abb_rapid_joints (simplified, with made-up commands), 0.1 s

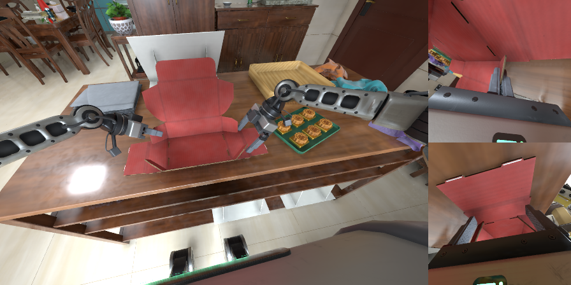R joints 70 58 -85 96 -75 63 -59, 446 -201 31, -1 50 -87, -100 2 3, 107. L joints 69 49 -85 91 -77 40 -13, 523 117 44, 27 -65 -71, 71 63 -31, 2. Torso joints 391. Base. Head -12 50. Camera 115 -16 439, 63 -13 -77, -20 -98 0
T_ROB_R: MoveAbsJ [70.5,58.0,-84.9,95.7,-74.8,63.3,-59.0], v10, fine, tool0;
T_ROB_R: g_MoveTo 106.8;
T_ROB_L: MoveAbsJ [68.7,48.6,-84.8,91.1,-77.5,40.1,-12.8], v10, fine, tool0;
T_ROB_L: g_MoveTo 2.3;
Set_torso [390.6];
Set_base [0.0,0.0,0.0];
Set_head [-11.6,50.3];

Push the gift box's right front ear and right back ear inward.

T_ROB_R: MoveAbsJ [71.3,55.6,-84.9,96.1,-75.3,63.9,-55.4], v150, fine, tool0;
T_ROB_R: g_MoveTo 94.8;
T_ROB_L: MoveAbsJ [68.7,48.5,-84.9,91.0,-77.6,40.1,-12.7], v20, fine, tool0;
T_ROB_L: g_MoveTo 0.3;
Set_head [-11.5,50.3];
